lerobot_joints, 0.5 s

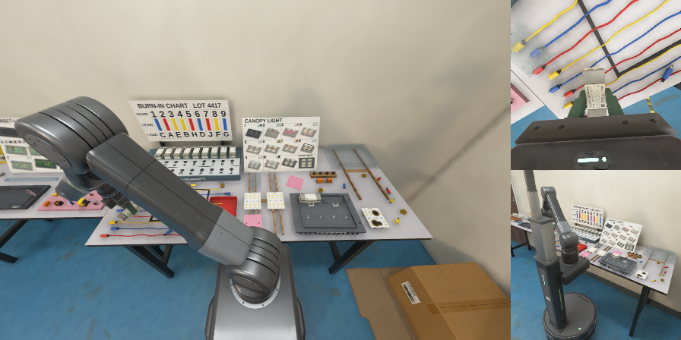R joints -72 52 72 0 55 -83, 305 534 78, 1 0 -100, -42 -91 -1, 34. Torso joints 465. Base. Head 0 45. Camera -88 4 709, 71 0 -71, 0 -100 0
{"j1.pos": -71.7, "j2.pos": 52.4, "j3.pos": 72.0, "j4.pos": -0.4, "j5.pos": 55.1, "j6.pos": -83.2, "grip.pos": 31, "t1.pos": 465.0, "forward.pos": 0.0, "left.pos": 0.0, "turn_left.pos": 0.0, "pan.pos": -0.1, "tilt.pos": 44.9}

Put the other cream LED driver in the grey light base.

{"j1.pos": -63.1, "j2.pos": 39.5, "j3.pos": 84.8, "j4.pos": 0.0, "j5.pos": 54.5, "j6.pos": -84.1, "grip.pos": 23, "t1.pos": 464.9, "forward.pos": 0.1, "left.pos": 0.0, "turn_left.pos": 0.0, "pan.pos": -0.1, "tilt.pos": 44.9}
